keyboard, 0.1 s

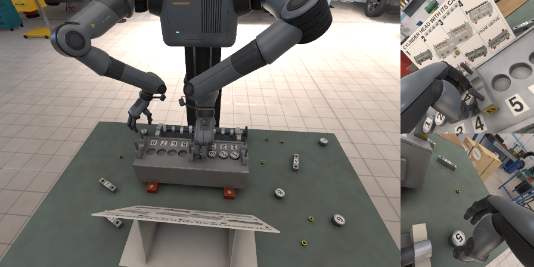R -294 647 734, 1 100 0, -77 0 -64, 60, tips 17 9 123, 27 85 125, 6 85 125, -13 40 67. L -6 570 497, 0 100 0, 3 0 100, 28, tips 17 -25 123, 26 -70 125, 6 -69 124, -14 -43 56. Base. Camera 704, -1 69 72, 100 2 0

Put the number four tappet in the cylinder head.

R> f4 x2 thumb 0 3 0 index 0 -3 0 middle 0 -3 0 L> x15 thumb 0 3 1 index 0 -2 1 middle 0 -1 0
